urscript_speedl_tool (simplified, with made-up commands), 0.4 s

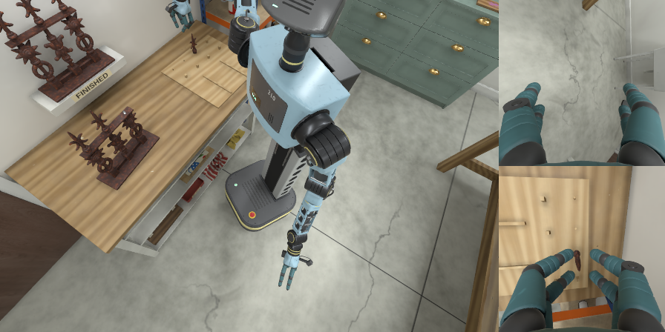R -279 788 1137, -12 99 3, -81 -11 58, 22, tips 19 -19 131, 19 19 131, -19 19 131, -19 -19 131. L 266 1209 5, -8 70 -71, -46 -66 -60, 112, tips 19 66 131, 19 -66 131, -19 -66 131, -19 66 131. Base. Camera 1827, 6 90 43, 100 -7 0

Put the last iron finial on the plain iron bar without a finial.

right: speedl(in_tool([-0.074, -0.003, 0.088, 0.21, -0.07, 0.00]), a=5)
right: rq_move(205)
right: set_thumb([0.000, 0.000, 0.000])
right: set_index([0.000, 0.000, 0.000])
right: set_middle([0.000, 0.000, 0.000])
right: set_ring([0.000, 0.000, 0.000])
left: speedl(in_tool([0.000, 0.000, 0.000, -0.01, 0.00, 0.00]), a=5)
left: rq_move(0)
left: set_thumb([0.000, 0.000, 0.000])
left: set_index([0.000, 0.000, 0.000])
left: set_middle([0.000, 0.000, 0.000])
left: set_ring([0.000, 0.000, 0.000])
set_base([0.000, 0.000, 0.000])
